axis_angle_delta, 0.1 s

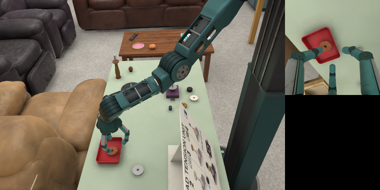R 544 240 82, -4 7 -100, -60 79 8, 59, tips 0 -38 153, 33 19 153, -33 19 153. Base. Camera 346 836 844, 8 -76 -65, -100 -4 -7

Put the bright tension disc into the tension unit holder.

position: -1.4 0.6 0.4; rotation: 0.07 0.08 -0.99 23.1; gripper: 6.0; thumb: 0.0 0.0 0.0; index: 0.0 0.0 0.0; middle: 0.0 0.0 0.0
base: 0.0 0.0 0.0
